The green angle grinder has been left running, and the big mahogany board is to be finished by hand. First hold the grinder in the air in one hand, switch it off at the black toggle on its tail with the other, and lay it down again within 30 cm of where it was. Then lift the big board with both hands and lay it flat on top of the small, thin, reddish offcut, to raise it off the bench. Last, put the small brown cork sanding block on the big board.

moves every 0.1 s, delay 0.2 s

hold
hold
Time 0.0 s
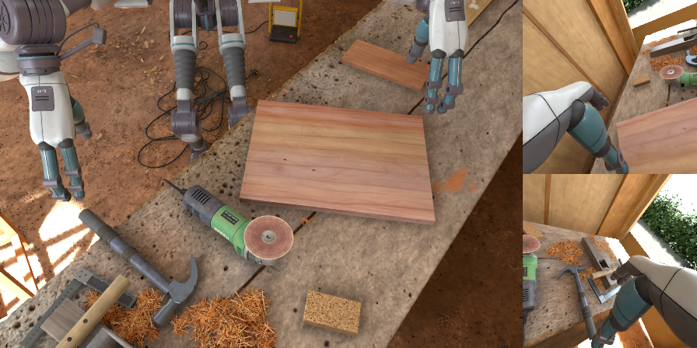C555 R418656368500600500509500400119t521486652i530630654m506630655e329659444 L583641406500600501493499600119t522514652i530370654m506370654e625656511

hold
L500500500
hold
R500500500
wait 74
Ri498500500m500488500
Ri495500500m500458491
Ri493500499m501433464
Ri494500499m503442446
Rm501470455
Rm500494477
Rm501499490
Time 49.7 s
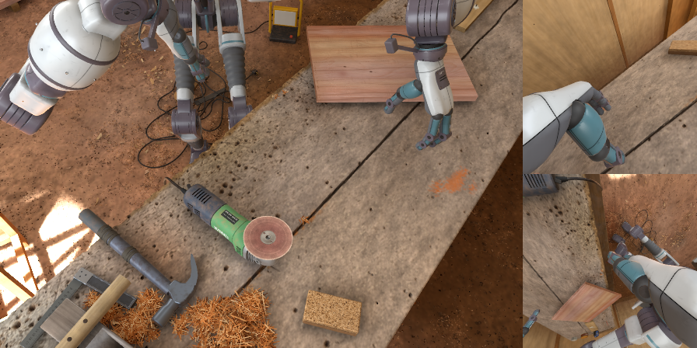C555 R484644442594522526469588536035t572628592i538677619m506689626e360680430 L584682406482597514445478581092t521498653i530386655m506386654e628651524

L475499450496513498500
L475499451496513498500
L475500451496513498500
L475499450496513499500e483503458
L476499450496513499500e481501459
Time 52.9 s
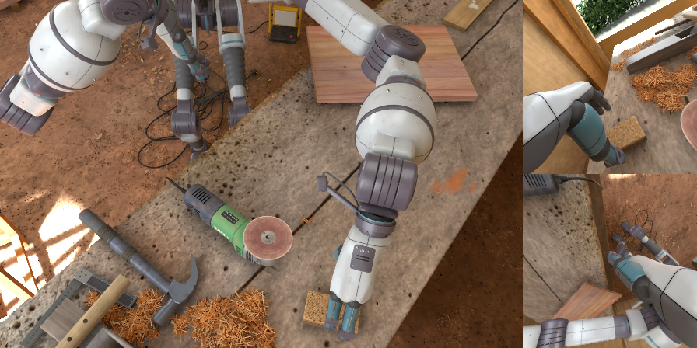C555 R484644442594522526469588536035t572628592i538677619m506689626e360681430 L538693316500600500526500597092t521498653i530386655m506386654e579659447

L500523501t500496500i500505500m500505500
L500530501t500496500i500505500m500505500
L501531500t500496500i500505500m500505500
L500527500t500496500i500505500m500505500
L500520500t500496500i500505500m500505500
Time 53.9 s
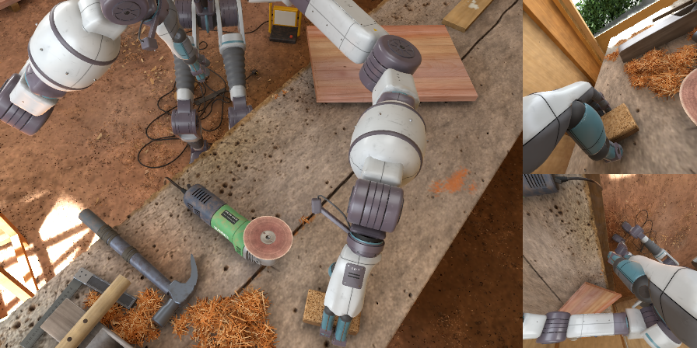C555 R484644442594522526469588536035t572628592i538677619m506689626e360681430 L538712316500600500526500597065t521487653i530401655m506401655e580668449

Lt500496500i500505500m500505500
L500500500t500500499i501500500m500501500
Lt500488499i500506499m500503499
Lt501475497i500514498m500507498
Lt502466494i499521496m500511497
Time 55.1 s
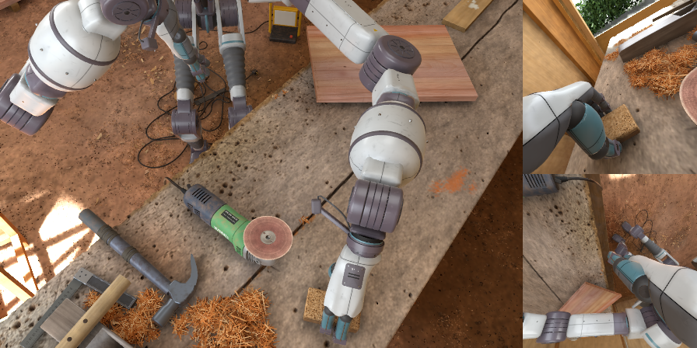C555 R484644442594522526469588536035t572628592i538677619m506689626e360681430 L538712316500600500526500597056t521483653i530407654m505406655e580668449

L500483500
L500474500e501485499
L500466500e501480499
L500463501
L500470501
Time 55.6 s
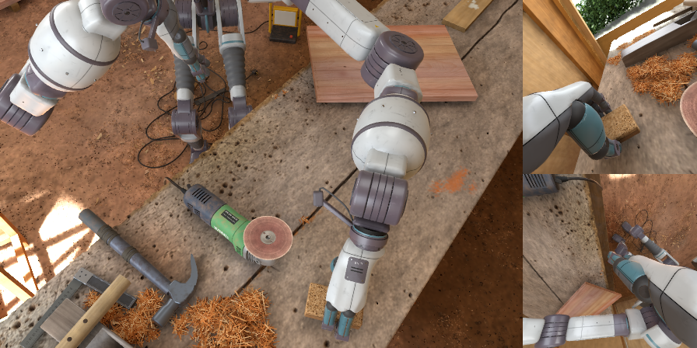C555 R484644442594522527469588536035t572628592i538677619m506689626e360681430 L538701316500600500526500597056t521483653i530407654m505406655e580662448

R500500500 L500480500
L500492499
L500497499
hold
hold
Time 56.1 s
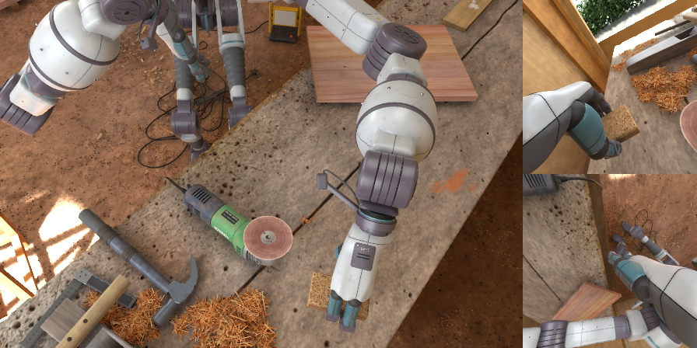C555 R484644442594522526469588536035t572628592i538677619m506689626e360680430 L538692316500600500526500597056t521483653i530407654m505406655e580658447

hold
L502500508
L505500517
L511500531500501500500
L514499542500503500500
L517500549500503500500e541503539
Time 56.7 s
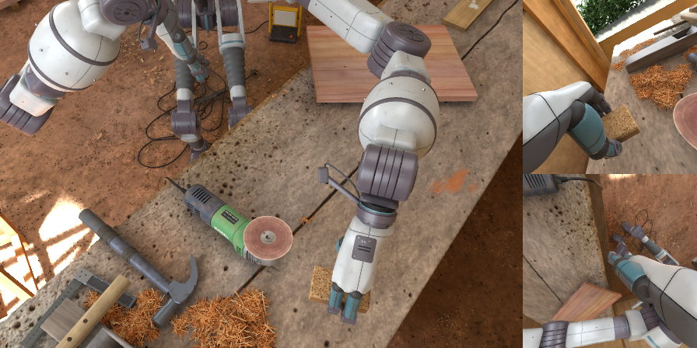C555 R484644442594522527469588536035t572628592i538677619m506689626e360680430 L540692323500600500526500597056t521483653i530407654m505406655e587659453

L517500552501503501500e540501542
L517501554502503501500e537501543
L517500554502503501500e534501544
L517500553501503500500e531499544
L517500553501503500500e529499546
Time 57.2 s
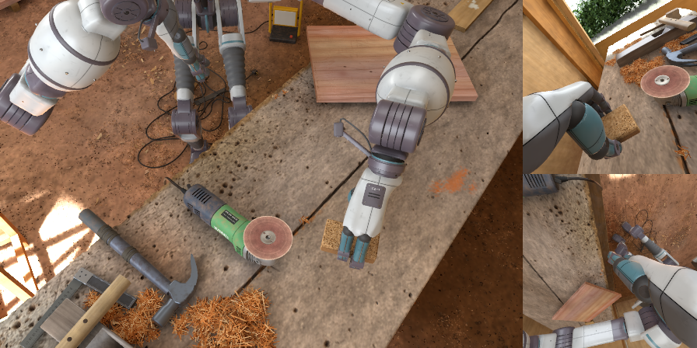C555 R484644442594522527469588536035t572628592i538677619m506689626e360681430 L549692350500600499531501595056t522483653i530407654m505406655e607661475

L518500553502503501500e527498548
L518500553502503501500e525497550
L517500553501503500500e522493549
L517501554501503500500
L518500553501503501500
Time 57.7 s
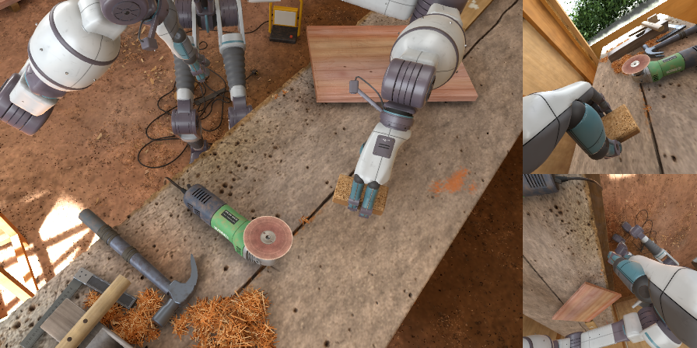C555 R484644442594522527469588536035t572628592i538677619m506689626e360681430 L559691381501600499536501593056t522483653i530407654m505406655e622659501

L518500553502503501500
L517500553502503501500
L517500553501503500500
L518499553501503500500
L518499553501503501500
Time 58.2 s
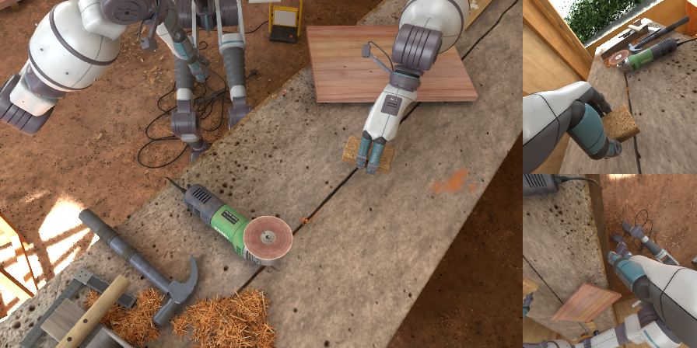C555 R484644442594522527469588536035t572628592i538677619m506689626e360681430 L568691409501600499541501591056t522483653i530407654m505406655e629653531

L518500553501503501500
L518500553501503500500
L517500553501503500500e492483559
L517500553501503501500
L518500552501503501500
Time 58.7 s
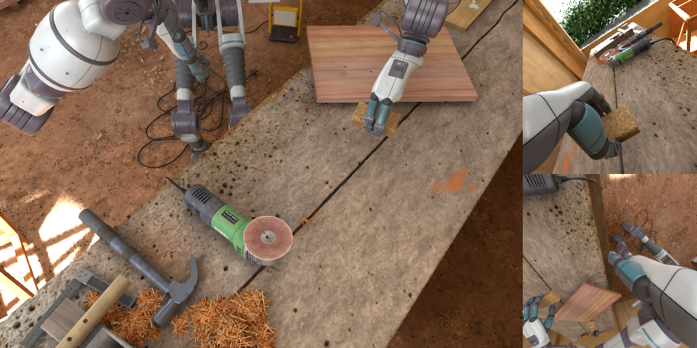C555 R484644442594522527469588536035t572628592i538677619m506689626e360681430 L577691434501600499546501589056t522483653i530407654m505406655e628643564

L519500553502503500500
L518499552501503500500e479490557
L518500552501503501500e476494556
L518500553501503501500e473496554
L518500553501503500500e471498551
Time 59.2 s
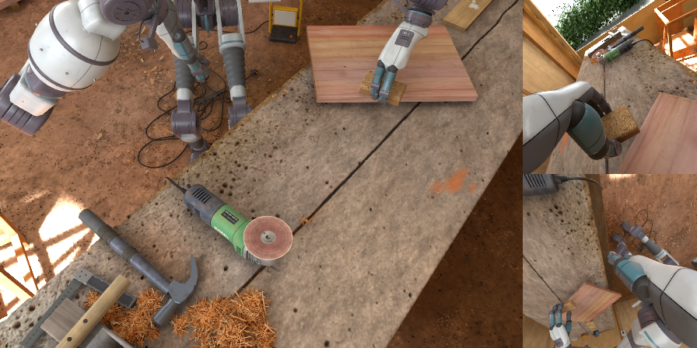C555 R484644442594522527469588536035t572628592i538677619m506689626e360681430 L586691462500600499551501586056t522483653i530407654m505406655e618636595

L518499552501503500500e469500550
L518500553501503500500e467503547
L518501552e466505544
L517503550501502500500e467507539
L516508544501502501500
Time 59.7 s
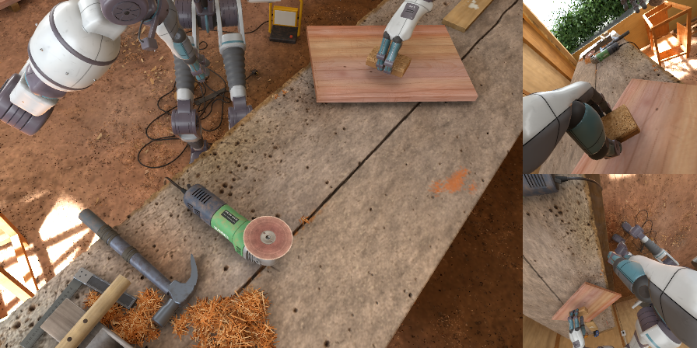C555 R484644442594522527469588536035t572628592i538677619m506689626e360681430 L595691490501600499555501584056t522483653i530407654m505406655e601637622

L514514537501502501500
L511519528
L507521520
L504518512
L502514505
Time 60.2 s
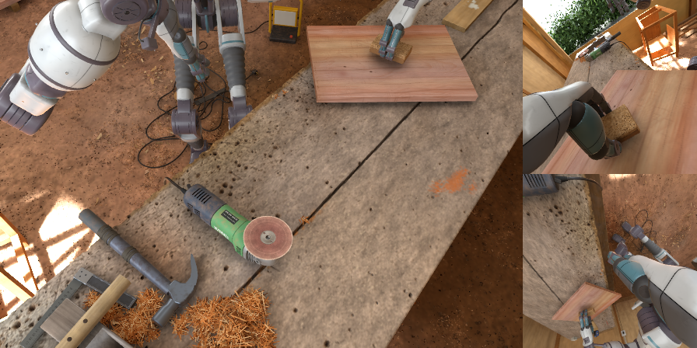C555 R484644442594522526469588536035t572628592i538677619m506689626e360680430 L602700509499600499557501582056t522483653i530407654m505406655e588641635

L501509501
L500505500
hold
L501503500
hold
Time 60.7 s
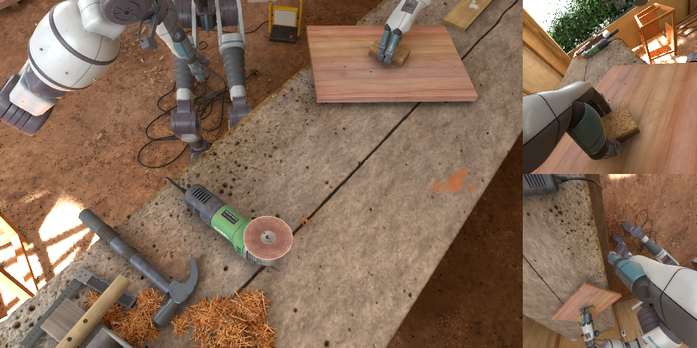C555 R484644442594522526469588536035t572628592i538677619m506689626e360680430 L602702510500600500557500582056t522482653i530407654m505406655e588641636

hold
Lt501482498i500511499m501506499
L500502500t500499500i500501500m500501500
Lt500501500i500499500m500499500
hold
Lt500500499i500499500m500499500
Lt500501500i500499500m500499500
L501497500t500504500i500495500m500495500
L501492500t500506500i500491500m500491500
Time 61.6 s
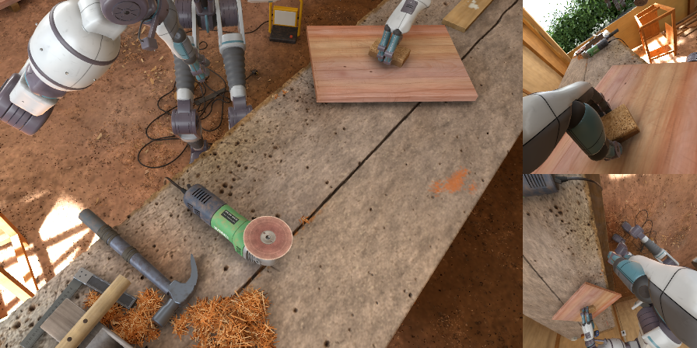C555 R484644442594522526469588536035t572628592i538677619m506689626e360680430 L602703510500600500557500582062t521486653i530404655m505404655e588641636

L500483500t500507500i500489500m500489500
L498474500t500508500i500489500m500489500e499498501
L494466499t500509500i500490500m500489500e499496501
L489462498t500510500i500490500m500489500e499493500
L481460497t500506500i500493500e499492499
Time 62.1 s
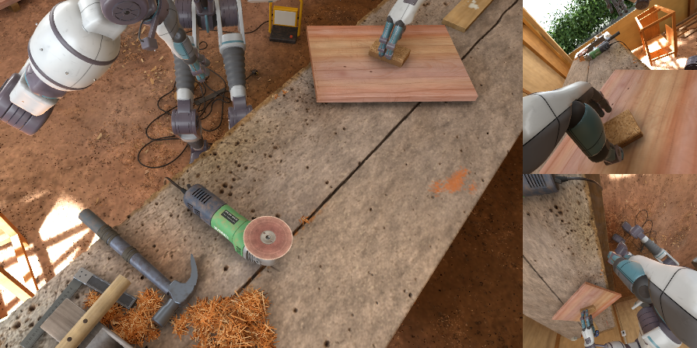C555 R484644442594522526469588536035t572628592i538677619m506689626e360680430 L601692510500600500557500582087t521496653i530389655m505389655e587639636

L474459496t500503500
L471460495e501493498
L472463496e508509494
L479472497e510514492
L488483497e507507495
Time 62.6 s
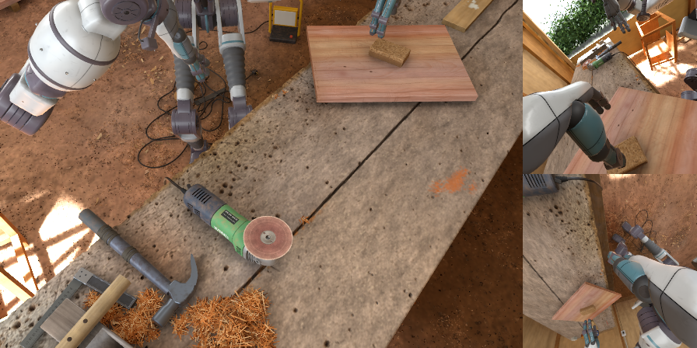C555 R484644442594522527470588536035t572628592i538677619m506689626e360680430 L588670508501600500557500582100t521502653i530382655m505382655e588638635

L494492498
L497497499
hold
hold
hold
